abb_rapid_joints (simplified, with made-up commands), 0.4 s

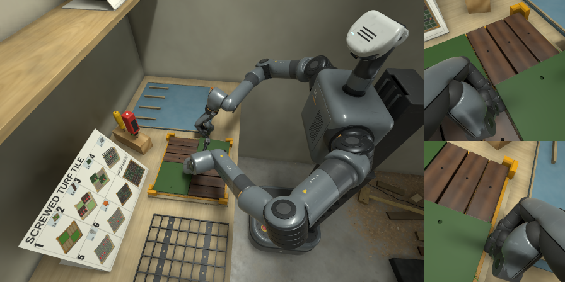R joints 45 51 -56 113 51 -75 81, 549 -83 905, -29 28 -92, 93 -14 -33, 0, tips 23 44 81, 23 40 120, 6 44 75, -13 40 67. L joints 72 66 -89 110 79 -39 67, 557 93 902, -36 -39 -85, -93 14 33, 0, tips 23 -44 80, 23 -39 120, 6 -44 75, -13 -40 67. Torso joints 674. Base. Camera 444 613 1726, 7 -63 -77, -99 -11 0
T_ROB_R: MoveAbsJ [44.7,51.4,-55.9,113.0,51.1,-75.4,80.7], v10, fine, tool0;
T_ROB_R: g_MoveTo 0.0;
T_ROB_R: Set_thumb [23.5,44.1,80.6];
T_ROB_R: Set_index [22.9,39.7,119.9];
T_ROB_R: Set_middle [5.6,43.6,75.1];
T_ROB_R: Set_ring [-13.1,40.3,67.1];
T_ROB_L: MoveAbsJ [72.4,65.7,-89.5,110.1,78.7,-38.7,67.2], v10, fine, tool0;
T_ROB_L: g_MoveTo 0.0;
T_ROB_L: Set_thumb [23.0,-44.2,80.3];
T_ROB_L: Set_index [22.9,-39.4,120.2];
T_ROB_L: Set_middle [5.6,-43.8,75.1];
T_ROB_L: Set_ring [-13.1,-40.4,66.9];
Set_torso [673.7];
Set_base [0.0,0.0,0.0];

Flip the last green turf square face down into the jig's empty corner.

T_ROB_R: MoveAbsJ [44.1,52.8,-55.0,114.0,51.9,-75.2,80.1], v20, fine, tool0;
T_ROB_R: Set_thumb [23.5,44.4,80.7];
T_ROB_R: Set_index [22.9,40.0,120.4];
T_ROB_R: Set_middle [5.6,43.5,75.0];
T_ROB_R: Set_ring [-12.9,39.6,67.2];
T_ROB_L: MoveAbsJ [72.2,67.0,-89.1,110.8,79.7,-38.7,65.8], v30, fine, tool0;
T_ROB_L: Set_thumb [23.1,-44.7,80.2];
T_ROB_L: Set_index [23.0,-41.8,121.1];
T_ROB_L: Set_middle [5.6,-43.7,75.0];
T_ROB_L: Set_ring [-12.9,-39.7,67.1];
